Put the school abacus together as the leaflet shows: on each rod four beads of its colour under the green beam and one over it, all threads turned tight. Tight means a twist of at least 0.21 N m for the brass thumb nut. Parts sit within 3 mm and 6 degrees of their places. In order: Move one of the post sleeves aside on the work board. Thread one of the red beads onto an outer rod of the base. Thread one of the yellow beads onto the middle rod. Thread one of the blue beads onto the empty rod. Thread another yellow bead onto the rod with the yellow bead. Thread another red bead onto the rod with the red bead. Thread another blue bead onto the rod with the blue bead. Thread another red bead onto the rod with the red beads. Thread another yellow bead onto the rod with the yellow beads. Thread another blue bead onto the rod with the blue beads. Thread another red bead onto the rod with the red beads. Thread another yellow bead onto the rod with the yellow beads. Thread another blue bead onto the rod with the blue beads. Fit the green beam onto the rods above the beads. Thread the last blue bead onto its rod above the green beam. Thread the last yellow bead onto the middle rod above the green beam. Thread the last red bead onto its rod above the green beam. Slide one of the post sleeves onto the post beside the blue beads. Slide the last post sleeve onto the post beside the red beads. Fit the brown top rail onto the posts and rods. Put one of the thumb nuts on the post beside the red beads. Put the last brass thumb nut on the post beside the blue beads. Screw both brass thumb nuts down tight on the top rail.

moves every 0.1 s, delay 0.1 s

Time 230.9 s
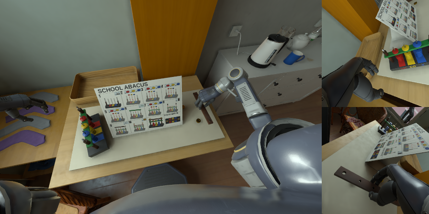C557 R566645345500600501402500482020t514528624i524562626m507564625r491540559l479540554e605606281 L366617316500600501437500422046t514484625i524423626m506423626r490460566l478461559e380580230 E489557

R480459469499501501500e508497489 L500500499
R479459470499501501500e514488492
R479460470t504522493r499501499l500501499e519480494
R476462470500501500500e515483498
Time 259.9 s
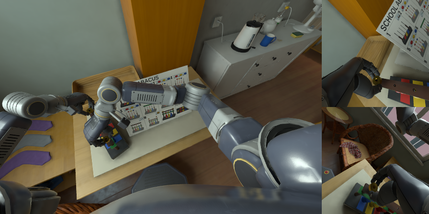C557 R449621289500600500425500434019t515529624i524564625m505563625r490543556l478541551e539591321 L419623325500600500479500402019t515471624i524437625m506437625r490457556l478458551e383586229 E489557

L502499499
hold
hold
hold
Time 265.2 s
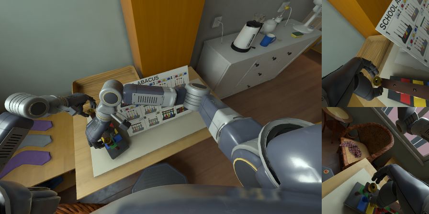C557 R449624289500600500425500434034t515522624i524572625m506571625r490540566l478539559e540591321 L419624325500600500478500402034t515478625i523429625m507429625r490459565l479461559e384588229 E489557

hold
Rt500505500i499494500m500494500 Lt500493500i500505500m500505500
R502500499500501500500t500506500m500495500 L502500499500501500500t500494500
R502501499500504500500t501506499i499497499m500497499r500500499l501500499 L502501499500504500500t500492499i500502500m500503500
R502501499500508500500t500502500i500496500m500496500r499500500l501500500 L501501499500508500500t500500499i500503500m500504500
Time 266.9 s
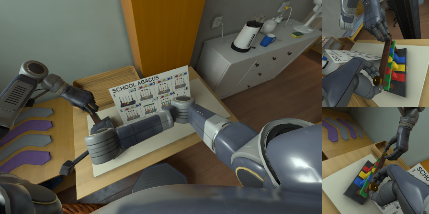C557 R449625289500600500437500578019t515530623i524564625m505564624r490540560l479540554e526599311 L419625325500600500403500526020t516472624i523437625m506437625r490459561l479460555e385579261 E489557

R502498500500504500500 L502498499500504501500t499488497i499505499m500507498r500499497l500499498
Ll500499498
Rm501492497r500501499l500501498 Lm500507497r500499498l500499498
hold
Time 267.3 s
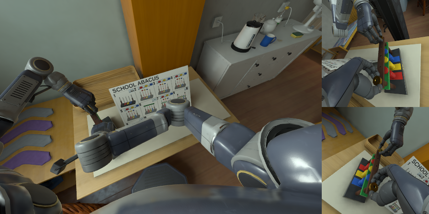C557 R449625289500600500448500585019t515530623i524564625m505564624r490541557l479541553e523600309 L419625325500600501408500539020t516472624i523437625m506436626r490458557l478459552e386577264 E489557

hold
Rr499501499
L503498499
hold
Lt498487496r500499499
Lt498484495i500506498m500508497
Rt501516495i498492497m499493497r500501500
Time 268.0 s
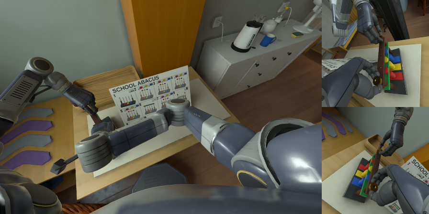C557 R449625289501600500448500585019t515529624i524564625m507564625r490542556l478542551e523600309 L419625325500600500408500538020t516472624i523437625m506437625r490457556l478459551e386577264 E489557

R502498500500497500500t500507498i499496499m500497499 L502498500500497500500t500493498i500502499m500503498
R502498500500492500500t500499500i500501500m500501500r500499500e506496507 L502497500500492500500t501500500i499499500m500499500r500501500
R502497500500483500500t500498500i500502500m501502500r500499500 L502497499500483500500t501502500i499498500m500498500
R502498499500473500500t499498500i500503500m500503500 L502498499500474500500t501503500i499497500m500497500
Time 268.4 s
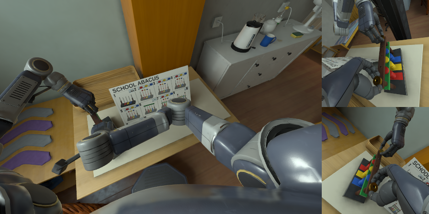C557 R449625289501600500443500582021t516528624i524565625m506565625r490542556l478542551e525599310 L419625325500600500406500533022t515473624i524437625m506436625r490457556l478458551e386578263 E489557

R501499499500462500500t499497500i500504500m500504500e533497516 L502499499500463500500t501503500i500496500m500496500e493510467
R501500499500454500500 L501500499500454500500t500504500i500494500m500494500r500501503l500501501
R501500498500450500500m500503500 L500500498500450500500t500503500r500501504l501502505e496512454
R502500498499449501500t500498500i500502500m500502500r500498503l500499501 L500499498500450500500t500501500r500503505l500501504
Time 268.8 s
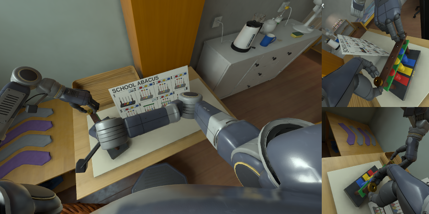C557 R449624289501600501414501550028t515525624i524568625m506568625r490542556l478542551e537598316 L419624325499600500401499490029t516477624i523433625m506433625r490458556l478459551e383583248 E489557

R502500499499450501500r500499506l501498505 L501499499500451500500t500499500r500501506l500501503
R501499499499452501500r500499505 L502499500500452500500l500500502
R500499500499456500500m500501500r500500503l500499503 L502499499500456500500r500499503e507515480
R500499499499462500500r500500502l501499503 L501499499501462500500r500500502l501500502
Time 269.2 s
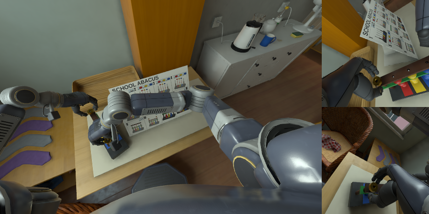C557 R449625289500600501405501469032t515523624i524571625m507571625r490540561l479540555e544593321 L419625325499600499441499419034t515478624i523429625m506429625r490460564l478460556e383586232 E489557

R501499499499473501500r500500502 L501499500501473500500
R502499499500487501500r500500502l501499502 L501499500500487500500i501499500l500500502
Rr500500502l500500502 L501499499l500500502
Rr500500502 Lr500500501
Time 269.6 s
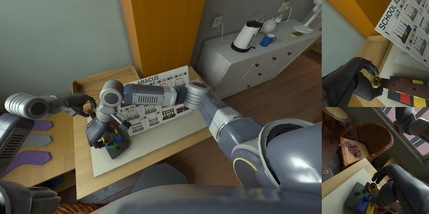C557 R449624289500600500425500434033t515523624i524571625m507571625r490540564l479539558e541591322 L419624325500600500478500402034t516478624i523429625m506429625r490460565l479461558e386591229 E489557

R501500499500500500500 L501499499
hold
hold
hold
hold
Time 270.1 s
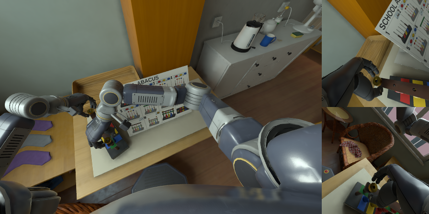C557 R449624289500600500425500434033t515523624i524571625m507571625r490540566l479539559e540591321 L419624325500600500478500402034t516478624i524428625m506429625r490460566l479461559e385591229 E489557

R502499499 L501500499
hold
R502500499
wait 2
R501499499500501500500t500502500i500498500m500497500 L501499499500501500500t499497500i500502500m500503500
R501500499500503500500t500510500i500490500m500489500 L501500499500503500500t499489500i500510500m500510500
R501500499500507500500t500504500i500499500m500498500 L501500499500507500500t500497500i499501500m500502500r500500499
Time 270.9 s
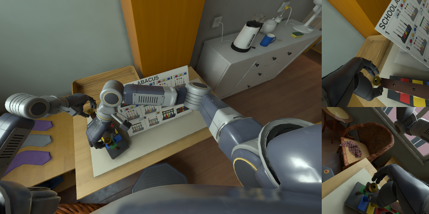C557 R449624289500600500425500434032t515523624i524570625m507571625r490540566l479539559e541591321 L419625325500600500477500403033t515477624i524429625m506429625r490460566l479461559e385591229 E489557

R501500499500513500500t500500501i500499500m500498500e507499502 L501500499500513500500t501490498i499504499m500505498r500500498l500500498
R501500500501527500500t501504499i499498500m500497499 L501500500500527500500t502484495i499505498m500506497r500500497
R501500500501540500500t501512497i499493499m499492498r500500498l500501498 L501499500500540500500t502481494i499509498m500509497r500500497l501500497
R502500499500545500500t502520494i499490497m499489496r500500497l501500497 L501499500500545500500t500482494i499507498r500500497
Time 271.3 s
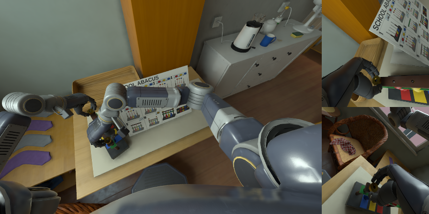C557 R449625289500600501411501454024t515527624i524566625m507567625r490540566l479539559e544591322 L419625325500600499456499410022t516471624i523434624m506435624r490460564l478460558e385589230 E489557

R502499500500547500500i499491497m499489496l501501497 L502499500501547500500t499481494i499508498m499509497r500500497l501499498
R501499500500547500500t502518494i499490497m500488495r500500497l501501497 L502499500501547500500r500500497l500500498e498489538
R501499500500547501500r500500497 L502499500500547500500r500500497l500500498
R501499500500547501500l500500498 L502499500500547500500r500500497l500500498
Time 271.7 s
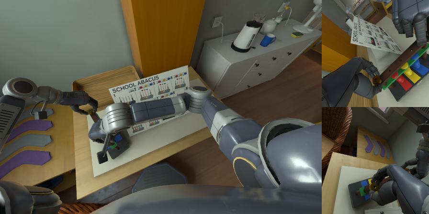C557 R449625289501600500401501512019t515530624i524564625m506566625r490540563l479539556e542595320 L419625325499600500412500452020t517470624i523436624m506435625r491460561l479460556e383586243 E489557

R501499500500546500500m499488496r500500497l500500498 L503499500500546500500e506484545
R501498500501539500500 L503498500499539500500t498481494r499499498l500499498
R502499500501530500500t502519494r500501497l500501498 L503498500499530500500
R502499500500517500500 L503498499500517500500
